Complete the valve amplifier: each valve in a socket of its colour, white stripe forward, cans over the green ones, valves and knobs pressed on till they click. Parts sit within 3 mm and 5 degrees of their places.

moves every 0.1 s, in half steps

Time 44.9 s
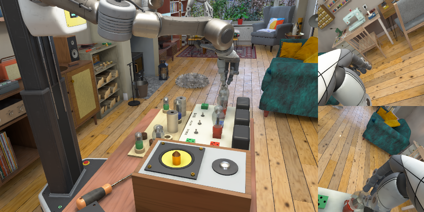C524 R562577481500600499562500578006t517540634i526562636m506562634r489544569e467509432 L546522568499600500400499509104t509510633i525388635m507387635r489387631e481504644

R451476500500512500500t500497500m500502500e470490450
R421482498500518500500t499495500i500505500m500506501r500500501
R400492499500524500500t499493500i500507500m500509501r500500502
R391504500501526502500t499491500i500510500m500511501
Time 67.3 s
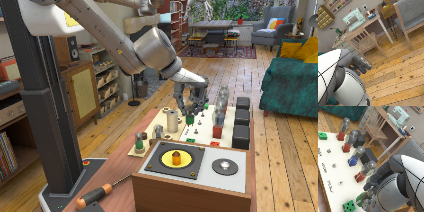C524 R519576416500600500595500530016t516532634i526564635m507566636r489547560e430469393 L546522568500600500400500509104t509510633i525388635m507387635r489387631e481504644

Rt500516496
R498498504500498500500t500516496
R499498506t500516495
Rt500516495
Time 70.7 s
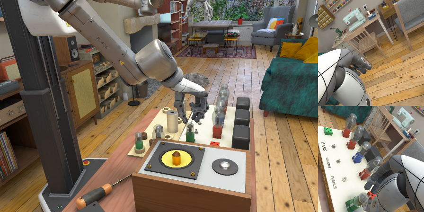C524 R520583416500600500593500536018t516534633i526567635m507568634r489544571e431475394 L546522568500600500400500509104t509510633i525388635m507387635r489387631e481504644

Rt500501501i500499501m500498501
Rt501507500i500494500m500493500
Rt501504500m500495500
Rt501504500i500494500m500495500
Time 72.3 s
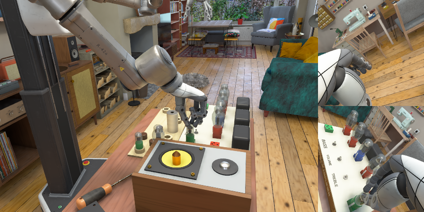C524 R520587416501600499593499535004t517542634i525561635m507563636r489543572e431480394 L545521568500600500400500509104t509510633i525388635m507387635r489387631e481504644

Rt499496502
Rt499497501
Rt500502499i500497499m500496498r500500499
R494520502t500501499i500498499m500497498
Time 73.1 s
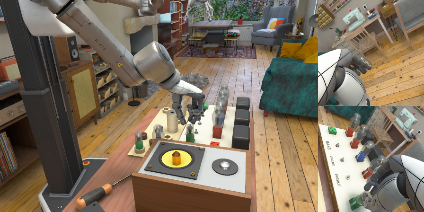C524 R516584417500600499592500539016t516535634i526567635m507567635r489543571e430476393 L547522567499600500400499509104t509510633i525388635m507387635r489387631e481504644

R421484516502480499500t498488500i500512500m500511500
R412494517502478499500t498489500i500511500m500511500
R415500517500478500500t498490500i500511500m500510500
R430504514501482502500t498490500i500510500m500510500
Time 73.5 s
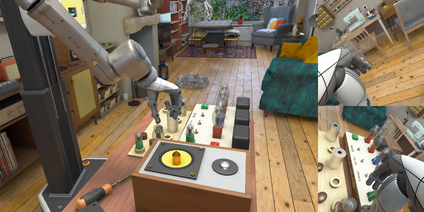C524 R498582420501600499585500553045t514520634i526582635m507581635r489543572e418473389 L546522567500600500400500509104t509510633i525388635m507387635r489387631e481504644

R452506511501486502500m500507500
R472504509501492502500
R488502504
hold
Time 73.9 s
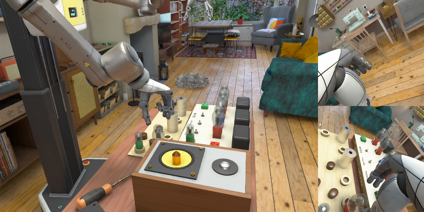C524 R494584421500600500582500557055t513515634i526586635m507587635r489543572e414472388 L546522568500600500400500509104t509510633i525388635m507387635r489387631e481504644

hold
hold
R497512502500486500500
R497524502500470500500
R498530501500464500500
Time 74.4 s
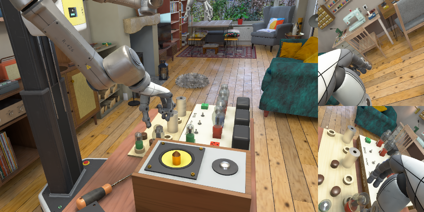C524 R493585421500600500578500563055t513515634i526586635m507587635r489543572e418472389 L546522568500600500400500509104t509510633i525388635m507387635r489387631e481504644

R498532501500466500500
R497536502500470500500
R497538502500476500500t500503500i500498500m500499500
R497536502500488500500t501506500i500495500m500495500
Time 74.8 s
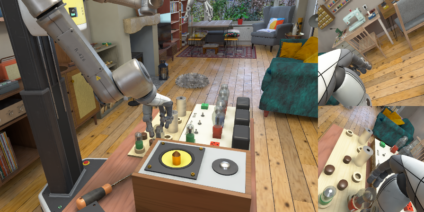C524 R494594421500600500559500581054t513516634i526586635m507587635r489543572e426477392 L546522567500600500400500509104t509510633i525388635m507387635r489387631e481504644

R497530502500496500500
R498516501t501504500i500495500m500495500
Rt501504500i500495500m500495500
R499498503i500495500m500495500
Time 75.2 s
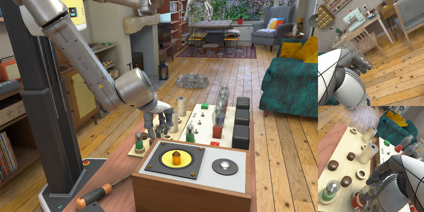C524 R493599421500600500557500582041t514522634i526579635m507580635r489543572e427481392 L546522567500600500400500509104t509510633i525388635m507387635r489387631e481504644

Rt501504500i500495500m500495500
Rt500499500i500495500m500495500
Rt500504500i500499500m500499500
Rt501514497i499496499m500496498r500501497
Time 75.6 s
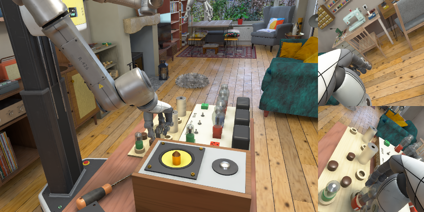C524 R494599421500600500558500582038t514522634i526575636m507576635r489543572e427481392 L546522568500600500400500509104t509510633i525388635m507387635r489387631e481504644

Rt502524494i499492498m500492497r500500497
Rt502524493i498489497m500489496r500500497
Rt502524494i498486497m500487496r500500497
R497494502t502523494r500500497
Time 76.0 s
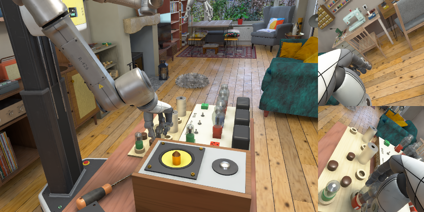C524 R494599421500600500558500582034t515526634i526576635m507576635r489544568e427481392 L546522567500600500400500509104t509510633i525388635m507387635r489387631e481504644

R498476504500502500500t502523494r500500497
R499456503500508500500t502524493r500501497
R498442501500520500500t502524493r500501497
R501436502500532500500t502524493r500501497
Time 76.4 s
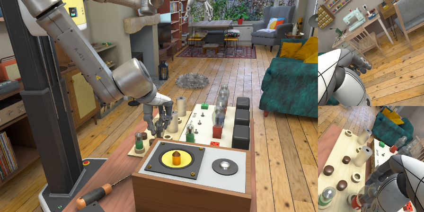C524 R494591421500600500563500577034t514525634i526575636m507576635r489545564e424475391 L546522567500600500400500509104t509510633i525388635m507387635r489387631e481504644

R506434501500536500500t502524493r500501497
R510436500500536500500t502524493
R518438498500538500500t502524493r500501499
R524442496500538500500t502524493r500501499
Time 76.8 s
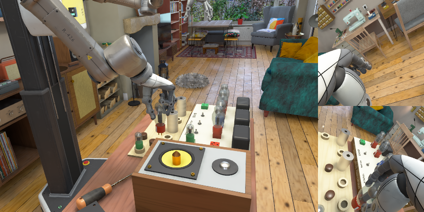C524 R496578421500600500583500556034t514525634i526575636m507576635r489546561e416466389 L546522567500600500400500509104t509510633i525388635m507387635r489387631e481504644

R531446496500536500500t502524493
R537452494500536500500t502524493
R545462491499538498500t502524493
R551470489499538498500t502524493
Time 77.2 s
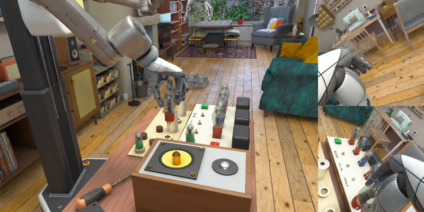C524 R505568418500600500595500531034t514525634i526575636m507576635r489546560e416462389 L546522568500600500400500509104t509510633i525388635m507387635r489387631e481504644

R555480489500538500500t501524493
R558486489497538499500t501524493
R559494491497536499500t501524493
R558498489499536498500t501524493
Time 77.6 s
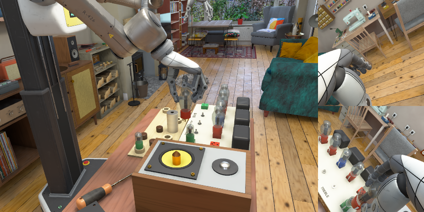C524 R518565415500600500600500503034t514525634i526575636m507576635r489546560e423464391 L546522567500600500400500509104t509510633i525388635m507387635r489387631e481504644

R560498488499538498500t501524493e556516522
R560498488499538498500t501524493
R561500490497536499500t501524493
R556506490497536499500t501524493
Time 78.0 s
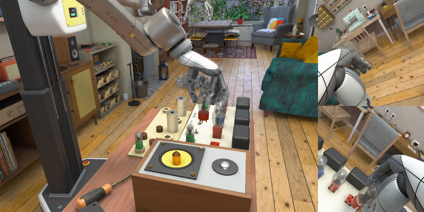C524 R531566412500600501597500475034t514525634i526575636m507576635r489546560e434467396 L546522567500600500400500509104t509510633i525388635m507387635r489387631e481504644

R544512494499530498500t501524493
R527516496499524498500t501524493
R512510499t501524493
R501502502t501524493
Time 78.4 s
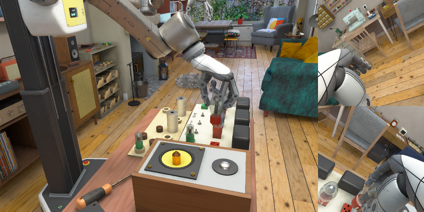C524 R538569411500600501591500458034t514525634i526575636m507576635r489546560e441471399 L546522567500600500400500509104t509510633i525388635m507387635r489387631e481504644

Rt501524493
Rt501524493
R498500501t501524493
R498516501500496500500t501524493
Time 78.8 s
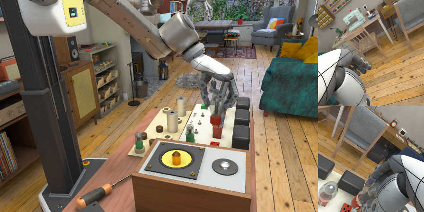C524 R538569410500600500591500459034t514525634i526575636m507576635r489546560e441471399 L546522568500600500400500509104t509510633i525388635m507387635r489387631e481504644

R497534502499492498500t501524493
R497550502499492498500t501524493e516536509
R497556502499492498500t501524493
R498548504t501524493
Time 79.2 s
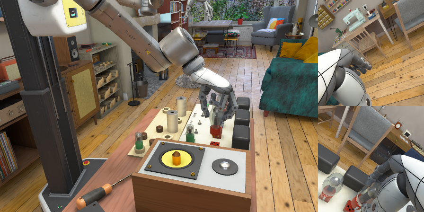C524 R538579410501600499593499464034t514525634i526575636m507576635r489546560e442478400 L546522567500600500400500509104t509510633i525388635m507387635r489387631e481504644

R497532502t501524493
R497520502t501524493
R497514502t501524493
R498514501t501524493
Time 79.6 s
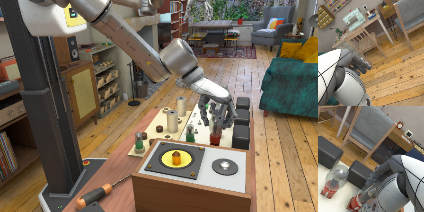C524 R538585410501600499594499465034t514525634i526575636m507576635r489546560e443483401 L546522567500600500400500509104t509510633i525388635m507387635r489387631e481504644

R497516502t501524493
R497516502t501524494
Rt501524494
Rt501524494
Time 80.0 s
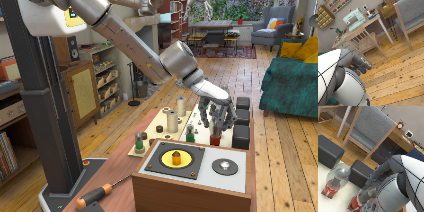C524 R538586411501600499594499465034t514525634i526575636m507576635r489546560e443484401 L546522568500600500400500509104t509510633i525388635m507387635r489387631e481504644

Rt501524494
R496506501500500500500t501528492i498486496m499487496
R497508499t502530490i498485495m499486495
R496508498t502531490
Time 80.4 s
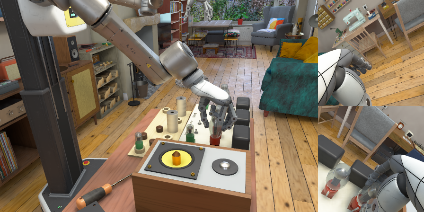C524 R538586411501600499594498465034t514525634i526575635m507575635r489546560e443485401 L546522568500600500400500509104t509510633i525388635m507387635r489387631e481504644

R496510498t502531490
R496510498t502531490i498485496
Rt502531490
Rt502531490
Rt502531491
Rt502531491
Rt501523494i498488497m500489497
R497504499t500508498i499496499m500496499
